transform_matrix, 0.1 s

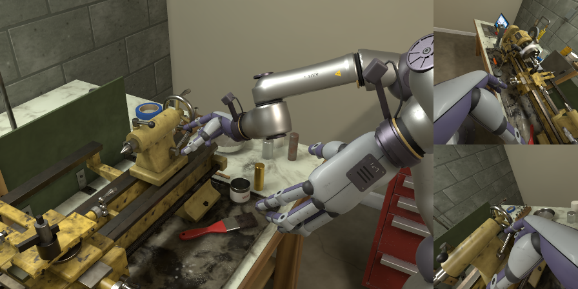R 627 -305 1079, 78 36 -52, 34 -93 -12, 72, tips 17 -13 135, 28 115 137, 5 37 99, -11 31 88. L 310 -10 1249, 62 -51 -60, -33 -86 39, 106, tips 17 12 136, 28 -115 137, 6 -116 138, -18 -116 134. Camera 231 487 1623, 32 -78 -53, -93 -37 -1
right matrix: 0.528 0.345 0.776 0.627 0.085 -0.931 0.355 -0.305 0.845 -0.122 -0.520 1.079; gripper: 0.072; thumb: 0.017 -0.013 0.135; index: 0.028 0.115 0.137; middle: 0.005 0.037 0.099; ring: -0.011 0.031 0.088
left matrix: 0.711 -0.330 0.620 0.310 0.044 -0.860 -0.508 -0.010 0.701 0.389 -0.597 1.249; gripper: 0.106; thumb: 0.017 0.012 0.136; index: 0.028 -0.115 0.137; middle: 0.006 -0.116 0.138; ring: -0.018 -0.116 0.134

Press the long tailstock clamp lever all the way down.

right matrix: 0.531 0.341 0.776 0.628 0.081 -0.932 0.354 -0.307 0.844 -0.124 -0.522 1.046; thumb: 0.017 -0.013 0.136
left matrix: 0.712 -0.330 0.620 0.310 0.044 -0.860 -0.509 -0.010 0.701 0.389 -0.597 1.249
